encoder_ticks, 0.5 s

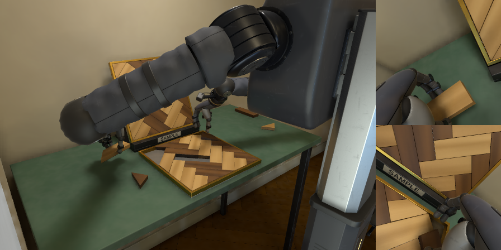R joints 37 35 -67 112 12 -83 74, 486 -114 874, 0 1 -100, 99 -11 0, 51, tips 15 13 124, 24 80 125, 6 80 125, -10 40 66, -21 39 59. L joints 49 50 -73 100 26 -64 72, 567 254 875, 1 0 -100, -98 -21 -1, 39, tips 15 -19 124, 23 -73 125, 7 -74 125, -10 -43 56, -22 -41 51. Torso joints 780. Base. Camera -254 657 1339, 67 -63 -39, -68 -73 1
2469,2444,1282,3326,2183,1100,2893,51,15,13,124,24,80,125,6,80,125,-10,40,66,-21,39,59,2604,2612,1220,3182,2343,1320,2871,39,15,-19,124,23,-73,125,7,-74,125,-10,-43,56,-22,-41,51,780,0,0,2048

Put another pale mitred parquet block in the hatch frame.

2432,2552,1396,3280,2211,1041,3042,52,15,14,124,24,80,125,6,80,125,-10,40,66,-21,39,60,2575,2575,1203,3284,2270,1142,3046,25,16,-34,121,23,-66,124,6,-67,124,-10,-43,56,-21,-41,52,779,0,0,2048
